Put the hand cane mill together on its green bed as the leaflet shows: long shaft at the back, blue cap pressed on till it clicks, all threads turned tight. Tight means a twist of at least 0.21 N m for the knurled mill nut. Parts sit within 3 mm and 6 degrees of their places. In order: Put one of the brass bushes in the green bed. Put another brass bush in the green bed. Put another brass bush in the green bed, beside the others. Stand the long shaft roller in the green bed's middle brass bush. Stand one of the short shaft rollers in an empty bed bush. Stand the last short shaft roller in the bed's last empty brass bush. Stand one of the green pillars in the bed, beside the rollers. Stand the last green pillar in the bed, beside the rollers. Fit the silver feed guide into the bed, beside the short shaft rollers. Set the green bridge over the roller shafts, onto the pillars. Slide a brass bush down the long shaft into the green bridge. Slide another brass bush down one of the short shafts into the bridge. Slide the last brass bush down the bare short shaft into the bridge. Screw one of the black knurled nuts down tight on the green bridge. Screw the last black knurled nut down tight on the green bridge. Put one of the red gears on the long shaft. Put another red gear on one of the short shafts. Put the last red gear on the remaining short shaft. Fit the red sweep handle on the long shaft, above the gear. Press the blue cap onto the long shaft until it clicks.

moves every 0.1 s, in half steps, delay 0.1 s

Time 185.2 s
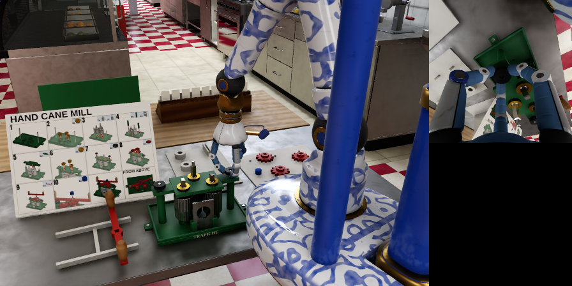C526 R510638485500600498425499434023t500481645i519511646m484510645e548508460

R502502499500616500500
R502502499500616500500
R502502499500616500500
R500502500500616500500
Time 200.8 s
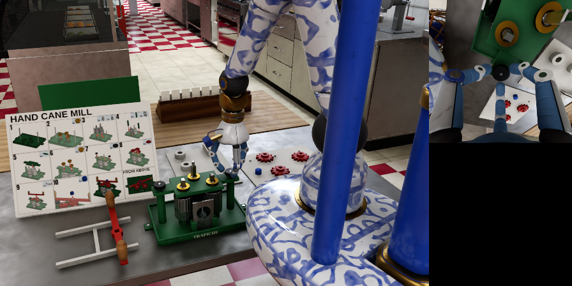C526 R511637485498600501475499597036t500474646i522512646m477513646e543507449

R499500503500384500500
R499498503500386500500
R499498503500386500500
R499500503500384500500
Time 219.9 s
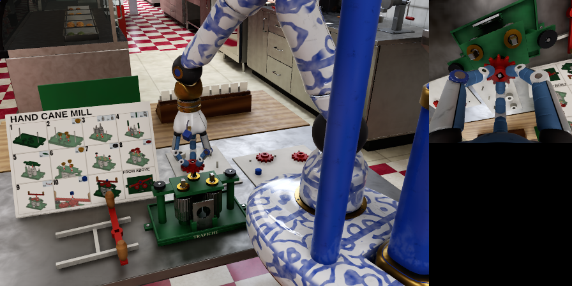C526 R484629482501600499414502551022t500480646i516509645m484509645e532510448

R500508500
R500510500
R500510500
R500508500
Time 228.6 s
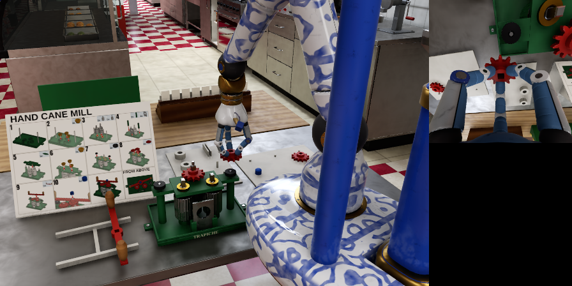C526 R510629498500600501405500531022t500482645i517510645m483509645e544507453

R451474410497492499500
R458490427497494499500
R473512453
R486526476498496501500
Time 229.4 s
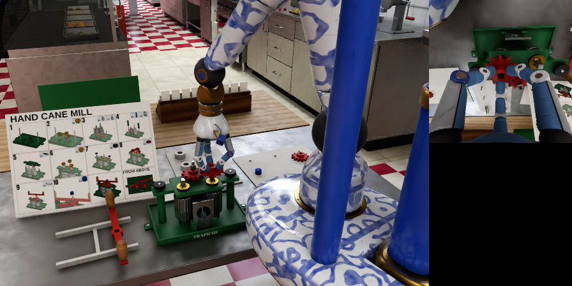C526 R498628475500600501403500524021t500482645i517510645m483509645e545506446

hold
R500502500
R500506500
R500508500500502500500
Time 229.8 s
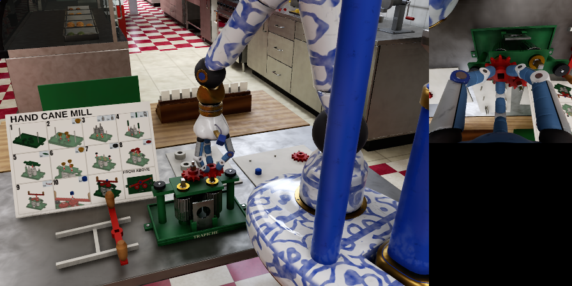C526 R498628475500600501403500524021t500482645i517510645m483509645e545506446

R502510499
R502510499
R500508500
R500508500
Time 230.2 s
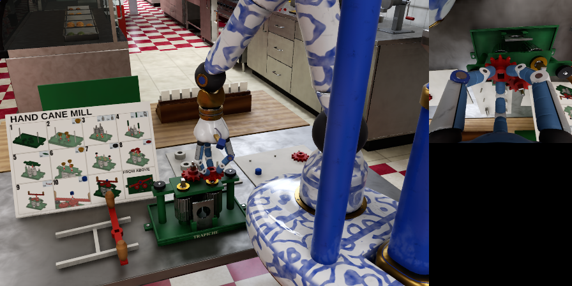C526 R498631475500600501403500524021t500482645i517510645m483509645e543506446

R500510500
R500510500
R501510502
R501508502
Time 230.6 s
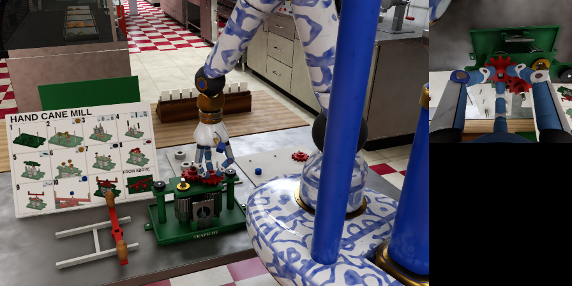C526 R498633475500600501403500524021t500482645i517510645m483509645e541507447

R500508500
hold
hold
R502500499
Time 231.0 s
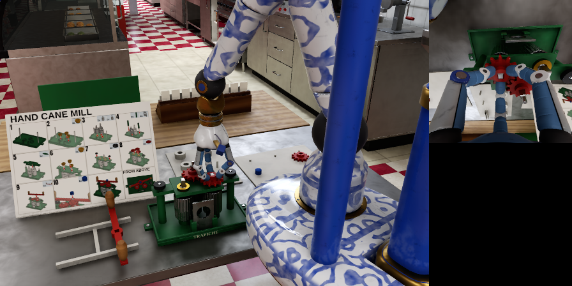C526 R498635475500600501403500525021t500482645i517510645m483509645e540507448

hold
R500500500t500511495i484491491m515492491
Rt500504499i494497498m505497498
Rt500499500i501500500m499500500
Rt500499500i501501500m499501500
Rt500498500i501501500m499501500
Rt500498500i502501500m499501500
Rt500497500i503502500m497502500
Rt500496500i503502500
Rt500496500i503502500m497502500
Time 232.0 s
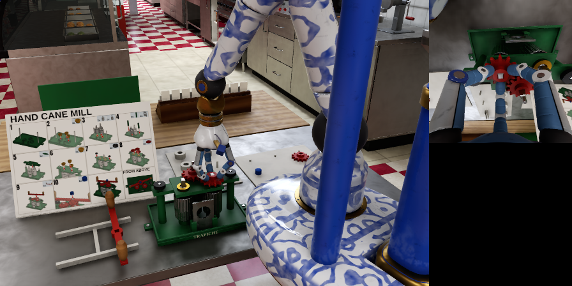C526 R498635475500600501403500525027t500479646i519511645m481511646e540507448

hold
R500498500t500496500i504502500m497502500
R501478502t500495501i504503501m496502501
R505456504t500497501i502501501m498501501
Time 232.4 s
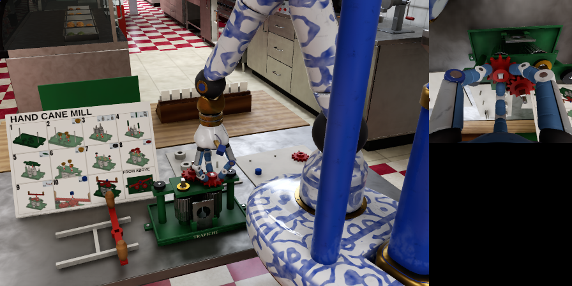C526 R498635475500600501403500525035t500475646i522513645m478513646e540507448

R518458516500498500500
R532474536500496500500
R551498557500494500500
R570518574500494500500
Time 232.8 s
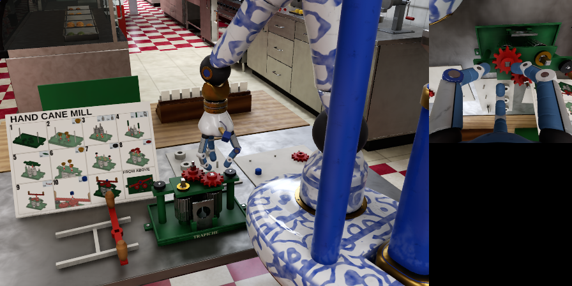C526 R502627479500600501403500523040t500472646i525514646m476514647e548505446

R579528584499494498500
R581532587499492498500
R583534589502492499500
R583534589502494499500
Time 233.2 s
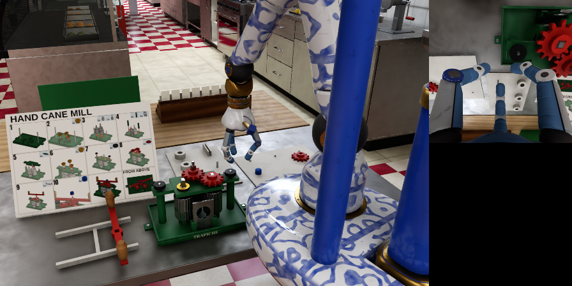C526 R518632497500600499402500518040t500472646i524514646m476514647e547507454

R583534589502494499500
R583536589502492499500
R583536589502492499500e502532574
R583534589503492498500
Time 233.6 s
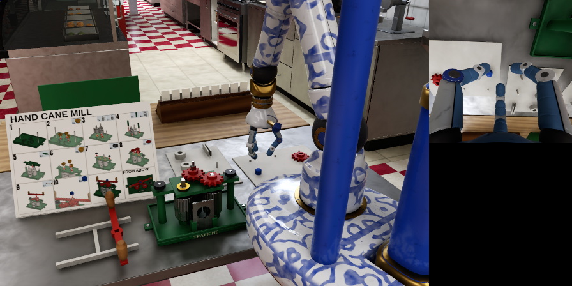C526 R534639514499600499401500513040t500472646i524514646m476514647e546512470

R581534587503492498500
R583534589502494499500
R581534590502494499500
R580534588503492501500
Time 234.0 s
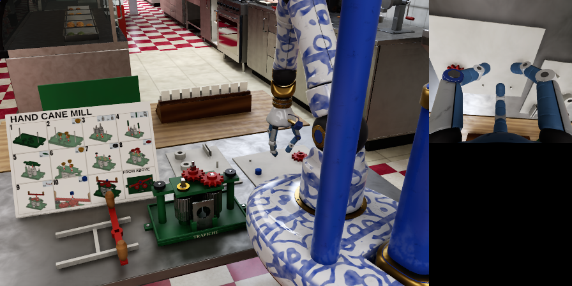C526 R552646534500600499400500507040t500472646i524514646m476514647e551521487

R580536586503492501500
R577536581502494499500
R554536562502496499500
R533534538502496499500
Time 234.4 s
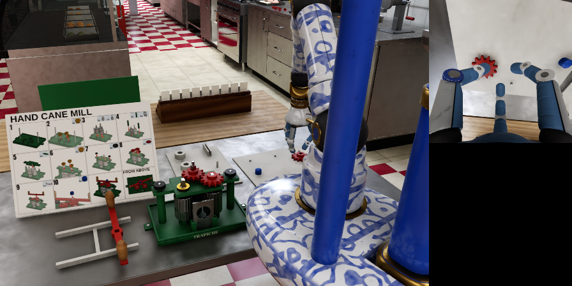C526 R571655555500600499400500501040t500472646i524514646m476514647e560533501

R515520519
hold
R498500501503500501500
hold
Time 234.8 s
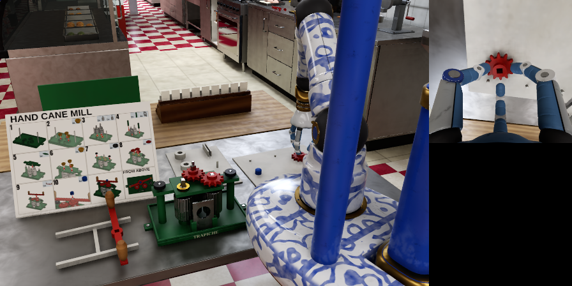C526 R576660560500600499400500499040t500472646i524514646m476514647e563538506

hold
R499510503
R501522504t500503500i498499500m502499500e493516512
R502526503t500508500i493496500m507496500
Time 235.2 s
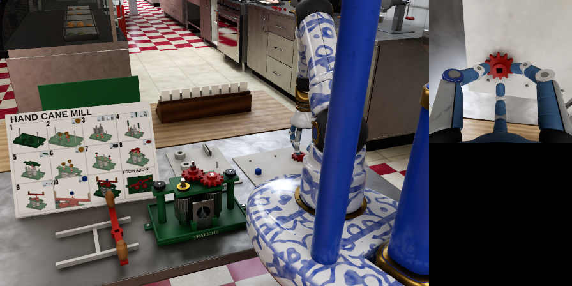C526 R576660561500600500400500499040t500472646i524514646m476514647e563539506

R501522502t500512500i490494500m510494500
R500512500t500502499i498499499m503499499
Rt500507497i491495496m509495496
Rt500513494i484490491m516491491
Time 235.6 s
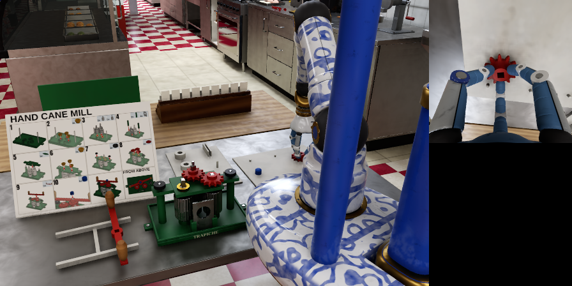C526 R576665561500600500400500499025t500480647i518511647m482510647e563541508

Rt500517492i479487488m521488488
hold
hold
R499474498
R495444496
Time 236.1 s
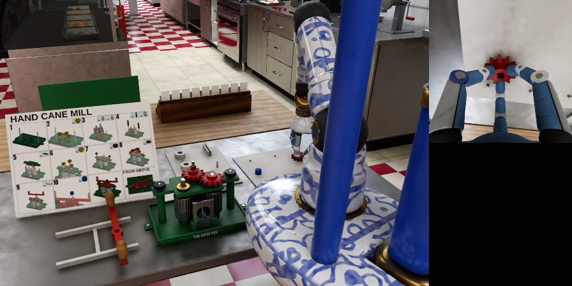C526 R576665561500600500400500499022t500481645i517510645m484509645e563542508

R485418486500502500500
R470406470500506500500
R447414451500506500500
R429430435500506500500
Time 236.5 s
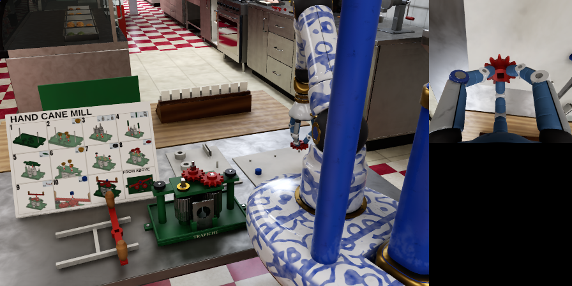C526 R574652559500600500400500501022t500481645i517509645m484509645e560530500

R418450425498506501500
R413466419497506499500
R409472417497508499500
R408472415498508501500
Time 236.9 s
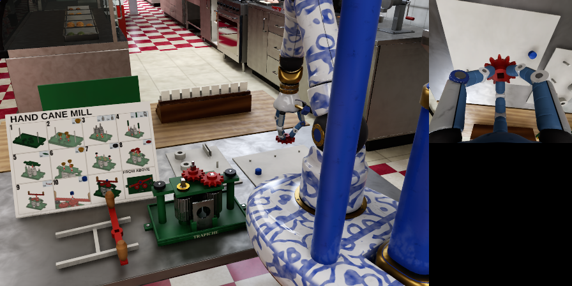C526 R556638542500600501400500506022t500481645i517509645m484509645e553518483

R410472414498506501500e473470429
R410474414498506501500
R408474415498506501500
R409474417498506501500
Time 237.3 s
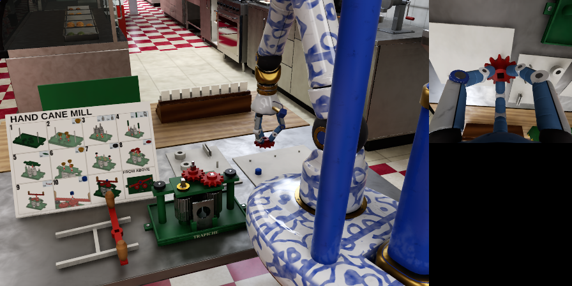C526 R536632523500600501401500511022t500481645i517509645m484509645e548510467

R409472417498506501500
R408472415497508499500
R408474415497508499500
R408474415498506501500
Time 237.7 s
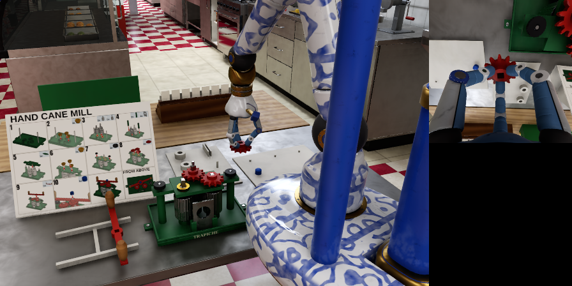C526 R516626504501600501401500517022t500481645i517509645m484509645e548506455

R409472417499506503500
R411472416498506501500
R409476417498506501500
R411484420498506501500
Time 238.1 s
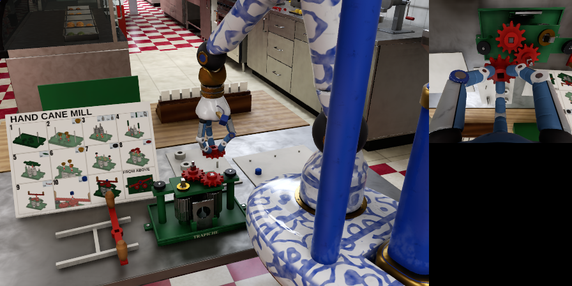C526 R497620486501600501402500521022t500481645i517509645m484509645e547505448

R427504431498506501500
R445524448
R467540469498502501500
R483546485
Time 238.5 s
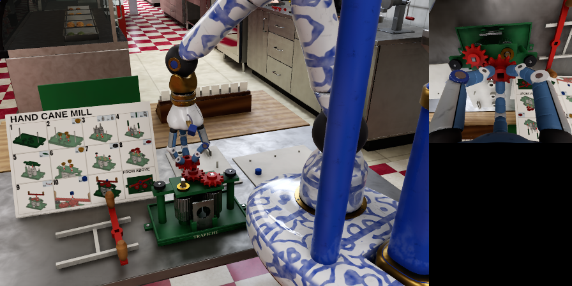C526 R481621471501600501403501525022t500481645i517509645m484509645e539507446

R494530495
hold
hold
Ri481487488m519490489
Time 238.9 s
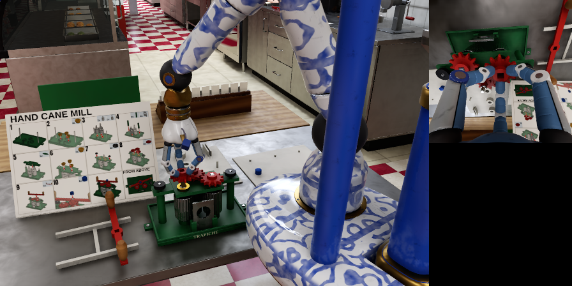C526 R479628469501600500403500526022t500481645i517509645m484509645e534509447

R500500500
R500504500
R500508500500502500500
R500508500
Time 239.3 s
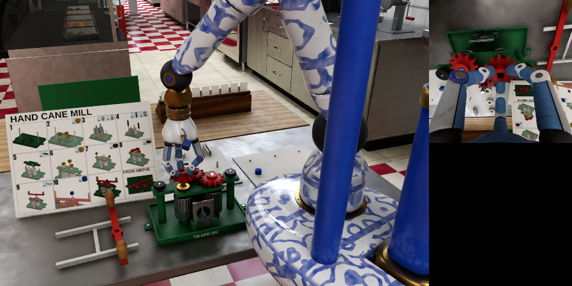C526 R479628469500600500403500526022t500481645i517509645m484509645e534510447

R500508500
R500510500
R500510500
R500510500
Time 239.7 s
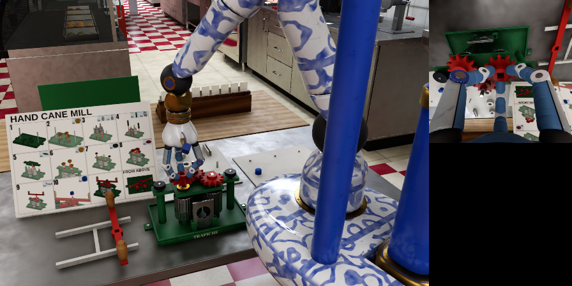C526 R478631469500600500404500527022t500481645i517509645m484509645e532510447

R500508500
R500508500
R500510500
R500510500
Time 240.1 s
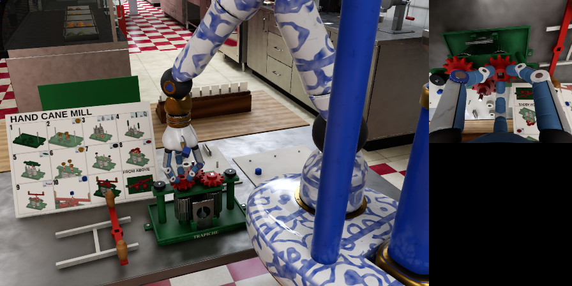C526 R478633469500600500404500527022t500481645i517509645m484509645e530511448

R500508500
R500504500
hold
hold
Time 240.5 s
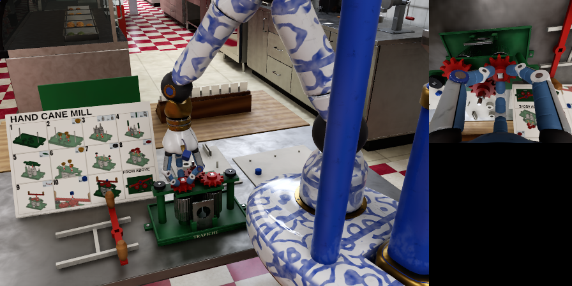C526 R478635469500600500404500527022t500481645i518509645m484509645e529512448

R500502500t500509496i489493494m510494494
Rt500501500i499499500m501499500
Rt500499500i501500500m499500500
Rt500498500i501501500m499501500
Rt500498500i502501500m499501500
Rt500497500i502501500m498501500
Rt500497500i503501500m498502500
Rt500497500i503501500m497502500
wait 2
R500492500t500492501i507505501m492505501
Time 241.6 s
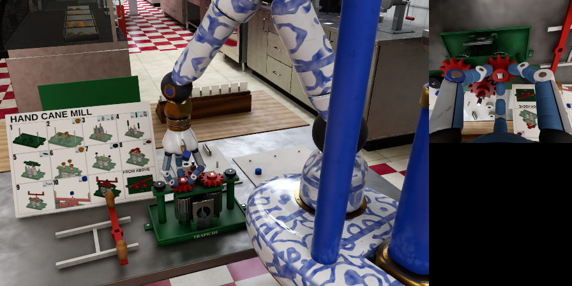C526 R478635469500600500404500527030t500477645i521511645m480511645e529512448

R499474498t500488501i510507501m489506501
R485466496500494500500t500492501i506505501m493504501
R458472488500486500500t500498501i502502501
R426484480499478498500
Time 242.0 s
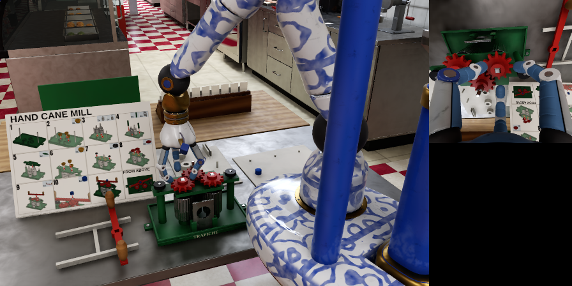C526 R476629468500600500403500523050t500466646i529517646m472516646e531511448

R397494473500470500500t500501500e438532494
R384506468500466500500
R383516466500464500500
R393536471499464503500
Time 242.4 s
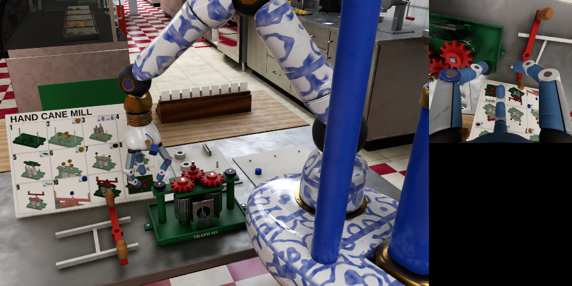C526 R456629462501600500400501504050t500468647i529517647m471517646e519517447

R409564477499466503500
R432590481499468503500
R455608487501470504500
R474604494501476504500
